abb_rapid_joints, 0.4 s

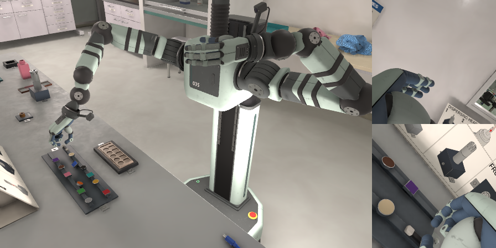R joints 118 46 40 98 37 18 -33, 582 -303 32, 4 0 -100, 99 -15 4, 7, tips 14 25 90, 15 52 91, 5 36 62, -9 34 56. L joints 152 88 83 131 45 -3 32, 421 214 479, 37 -93 -4, -93 -37 -2, 81, tips 13 10 103, 18 -89 104, 3 -89 105, -11 -90 102. Torso joints 619. Base. Camera 926 651 670, -63 -58 -52, -68 73 0
T_ROB_R: MoveAbsJ [118.2,45.6,39.6,98.3,36.7,18.4,-33.4], vmax, fine, tool0;
T_ROB_R: g_MoveTo 6.6;
T_ROB_R: Set_thumb [14.4,25.1,90.3];
T_ROB_R: Set_index [14.9,52.1,91.3];
T_ROB_R: Set_middle [5.3,36.5,62.5];
T_ROB_R: Set_ring [-8.5,33.7,55.5];
T_ROB_L: MoveAbsJ [151.9,87.6,82.5,130.9,44.8,-2.8,31.8], vmax, fine, tool0;
T_ROB_L: g_MoveTo 80.6;
T_ROB_L: Set_thumb [12.6,10.3,103.3];
T_ROB_L: Set_index [17.7,-89.0,104.3];
T_ROB_L: Set_middle [3.4,-89.5,105.3];
T_ROB_L: Set_ring [-10.6,-90.1,102.1];
Set_torso [618.6];
Set_base [0.0,0.0,0.0];

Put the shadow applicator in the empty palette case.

T_ROB_R: MoveAbsJ [117.6,45.6,39.3,98.3,35.9,18.9,-33.6], vmax, fine, tool0;
T_ROB_R: g_MoveTo 7.3;
T_ROB_R: Set_thumb [14.3,25.1,91.1];
T_ROB_R: Set_index [14.4,54.0,91.9];
T_ROB_R: Set_middle [5.2,36.6,63.1];
T_ROB_R: Set_ring [-8.6,33.1,55.6];
